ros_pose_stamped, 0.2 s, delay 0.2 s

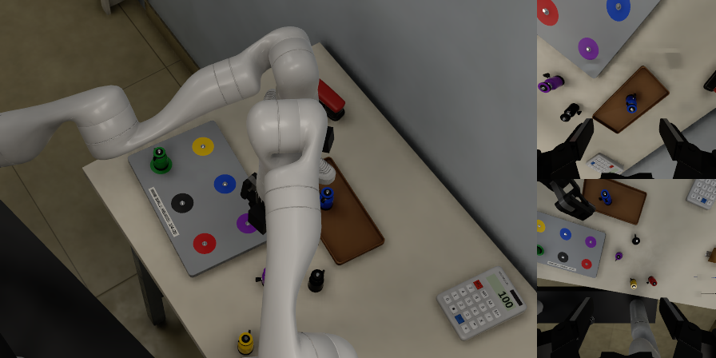R 378 -263 302, 0 0 -100, 0 -100 0, 85. L 568 -159 156, 7 -13 -99, 90 44 0, 85. Camera -112 -672 1594, 37 33 -87, 70 -71 3
right_pose: {position: {x: 0.3777, y: -0.2629, z: 0.3024}, orientation: {x: -1.000, y: 0.000, z: 0.000, w: 0.000}}
right_gripper: {position: 0.0853}
left_pose: {position: {x: 0.5684, y: -0.1595, z: 0.1559}, orientation: {x: 0.527, y: 0.847, z: -0.038, w: 0.063}}
left_gripper: {position: 0.0851}

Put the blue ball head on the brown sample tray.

right_pose: {position: {x: 0.3776, y: -0.2629, z: 0.3024}, orientation: {x: -1.000, y: 0.000, z: 0.000, w: 0.000}}
left_pose: {position: {x: 0.5555, y: -0.1486, z: 0.1688}, orientation: {x: 0.527, y: 0.847, z: -0.034, w: 0.051}}
